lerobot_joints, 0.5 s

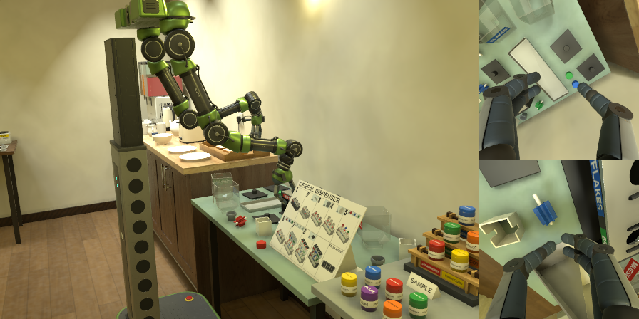R joints 14 14 67 -1 -110 6, 496 -342 887, 15 -13 -98, 93 -31 19, 8, tips 0 -13 145, 12 12 146, -12 12 147. L joints -12 18 91 -34 -87 -124, 608 175 1070, 0 0 -100, 66 75 0, 57, tips 0 38 146, 12 -37 147, -12 -37 147. Torso joints 824. Base. Camera -429 -1952 1494, 39 89 -22, 91 -41 -4
{"right_j1.pos": 14.4, "right_j2.pos": 13.8, "right_j3.pos": 67.2, "right_j4.pos": -1.4, "right_j5.pos": -110.2, "right_j6.pos": 5.7, "right_grip.pos": 6, "right_thumb_x.pos": 0.0, "right_thumb_y.pos": -13.1, "right_thumb_z.pos": 145.0, "right_index_x.pos": 11.5, "right_index_y.pos": 12.0, "right_index_z.pos": 146.2, "right_middle_x.pos": -11.5, "right_middle_y.pos": 12.3, "right_middle_z.pos": 146.5, "left_j1.pos": -11.6, "left_j2.pos": 17.9, "left_j3.pos": 90.7, "left_j4.pos": -33.9, "left_j5.pos": -86.6, "left_j6.pos": -124.4, "left_grip.pos": 45, "left_thumb_x.pos": 0.0, "left_thumb_y.pos": 37.7, "left_thumb_z.pos": 145.5, "left_index_x.pos": 11.5, "left_index_y.pos": -36.6, "left_index_z.pos": 146.6, "left_middle_x.pos": -11.5, "left_middle_y.pos": -36.6, "left_middle_z.pos": 146.6, "t1.pos": 823.8, "forward.pos": 0.0, "left.pos": 0.0, "turn_left.pos": 0.0}

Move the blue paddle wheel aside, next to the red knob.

{"right_j1.pos": 12.0, "right_j2.pos": 12.3, "right_j3.pos": 63.0, "right_j4.pos": -7.7, "right_j5.pos": -104.6, "right_j6.pos": -14.2, "right_grip.pos": 7, "right_thumb_x.pos": 0.0, "right_thumb_y.pos": -13.4, "right_thumb_z.pos": 145.1, "right_index_x.pos": 11.5, "right_index_y.pos": 12.4, "right_index_z.pos": 146.3, "right_middle_x.pos": -11.5, "right_middle_y.pos": 12.3, "right_middle_z.pos": 146.3, "left_j1.pos": -11.6, "left_j2.pos": 18.0, "left_j3.pos": 90.7, "left_j4.pos": -33.9, "left_j5.pos": -86.5, "left_j6.pos": -124.4, "left_grip.pos": 46, "left_thumb_x.pos": 0.0, "left_thumb_y.pos": 37.5, "left_thumb_z.pos": 146.1, "left_index_x.pos": 11.5, "left_index_y.pos": -37.0, "left_index_z.pos": 146.9, "left_middle_x.pos": -11.5, "left_middle_y.pos": -37.0, "left_middle_z.pos": 146.9, "t1.pos": 823.8, "forward.pos": -0.1, "left.pos": 0.0, "turn_left.pos": 0.0}
